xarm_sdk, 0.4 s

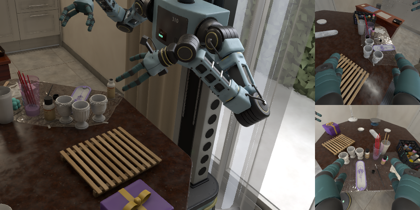R 395 -285 309, 63 56 -53, 68 -73 4, 98, tips 19 -57 131, 19 58 132, -19 58 132, -19 -58 132. L 407 168 284, 48 -67 -57, -76 -64 11, 112, tips 19 66 131, 19 -66 131, -19 -66 131, -19 66 131. Camera 942 1022 786, -52 -67 -52, -82 57 8
right.set_servo_cartesian([394.9, -284.7, 308.9, 175.5, -57.7, 46.9])
right.set_gripper_position(749)
right.move_thumb(18.6, -57.0, 131.4)
right.move_index(18.6, 57.5, 131.5)
right.move_middle(-18.6, 57.5, 131.5)
right.move_ring(-18.6, -57.5, 131.5)
left.set_servo_cartesian([406.7, 168.1, 284.3, 168.5, -54.7, -40.8])
left.set_gripper_position(850)
left.move_thumb(18.6, 66.1, 131.0)
left.move_index(18.6, -66.2, 131.0)
left.move_middle(-18.6, -66.2, 131.0)
left.move_ring(-18.6, 66.2, 131.0)

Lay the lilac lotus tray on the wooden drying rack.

right.set_servo_cartesian([426.0, -209.2, 233.6, 178.8, -51.6, 50.4])
right.set_gripper_position(676)
right.move_thumb(18.6, -55.4, 130.8)
right.move_index(18.6, 55.9, 131.3)
right.move_middle(-18.6, 55.9, 131.3)
right.move_ring(-18.6, -55.9, 131.3)
left.set_servo_cartesian([406.8, 168.5, 284.8, 168.5, -54.8, -40.9])
